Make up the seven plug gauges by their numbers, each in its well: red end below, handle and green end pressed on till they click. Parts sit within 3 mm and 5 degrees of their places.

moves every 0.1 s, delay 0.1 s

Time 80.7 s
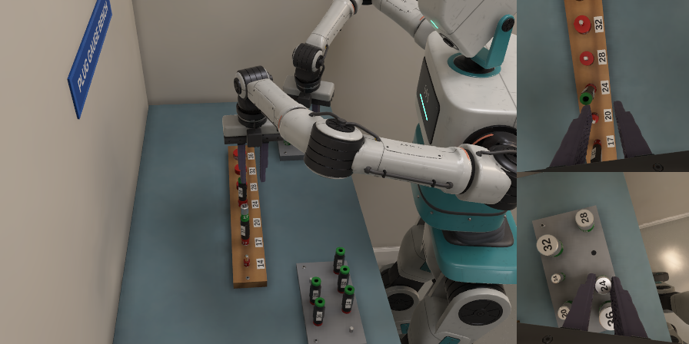C540 R535734577509597524594500466023e572647618 L496718501499600502599501511034e528643434

R490465484500494500500e492480489 L529497459502493499500
R483465475500492500500 L525500456502492499500
R478470467501492500500 L521502454502492500500
R475477463500492500500 L520504453502493500500
R474483461500492500500 L518504454502493499500
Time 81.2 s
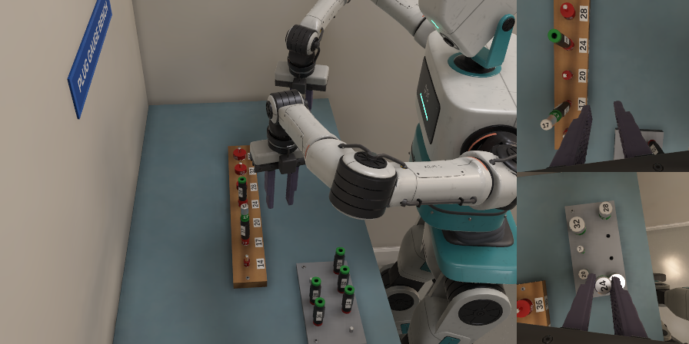C540 R526716564506597525598500479023e565638610 L510717477497600506597501525034e535638405

R474487459500492500500 L517505454502493499500
R473490459500492501500 L516506453502493500500e533505456
R473493458500492501500 L516506453501492500500e536508458
R472495458499492501500 L516506455501493500500e538513461
R472497458499492501500 L516507456502493500500
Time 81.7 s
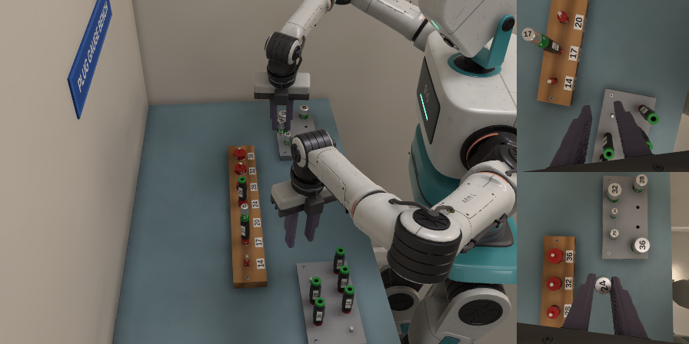C540 R511710541502596526600499494023e550634589 L519720451496599510592500538034e552642379

R472499458500492501500 L515507462501494501500
R472500458500492501500 L513506470500495500500
R472501459500492501500 L509504480500497500500
R473502461500492501500 L506502489500498500500
R477504466499493501500 L503501495
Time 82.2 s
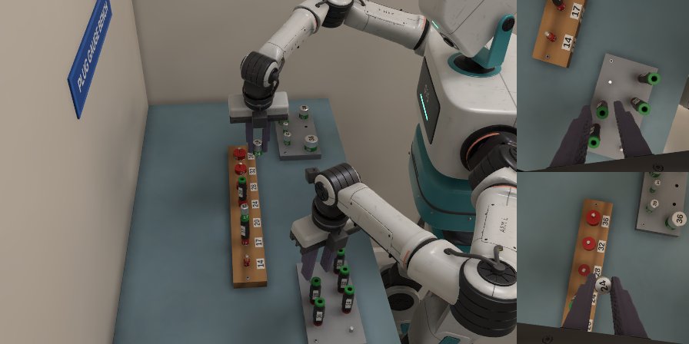C540 R497710520499597526600499508023e541637564 L525723435493599512589500546034e572651364

R481504473499495501500
R486503482500497501500 L500500500
R491501489500498501500
hold
hold
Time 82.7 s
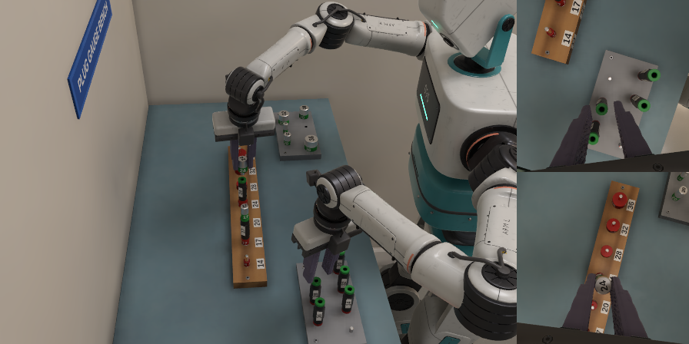C540 R488712506496597525599500516023e539642547 L526723433493599512588500547034e573651363

R500500500
R500500500
R500501500 L500502500
R500504500 L499510500
R499507500 L498519499
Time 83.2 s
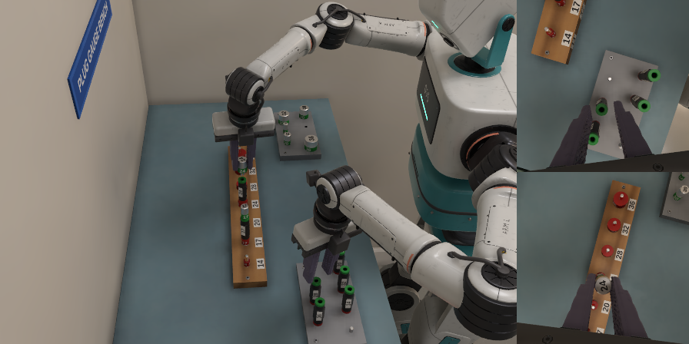C540 R488712506496597525599500516023e539642547 L526724433493599512588500547034e573651363

R499507499 L498525499
R500506499 L499526500
R500507500 L500520500
R500508501 L500512500500500500475
R500508500 L500506500
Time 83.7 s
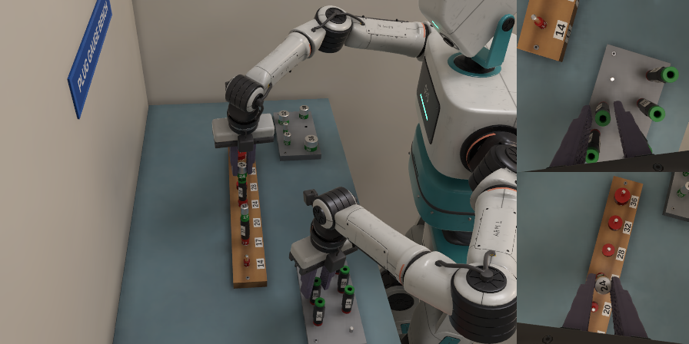C540 R487716506496597525599500516023e539644546 L525736433494599512588500547034e571654364

R500508500
R500509500
R500511500
R500515500 L500500500
R500518500
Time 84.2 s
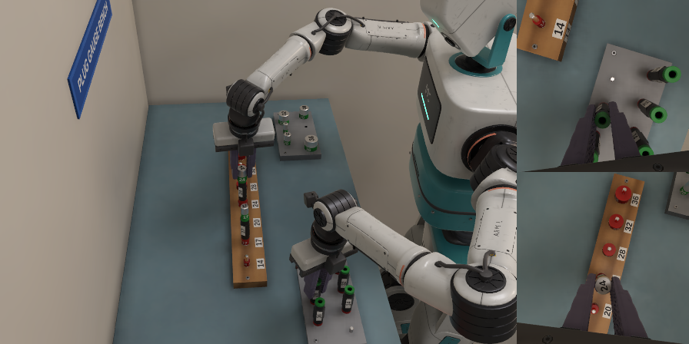C540 R487719506495597526599501516023e538646546 L525737433493599512588500547019e571654364

R500518500
hold
L500500500500500499500
hold
R500517500
R500510500
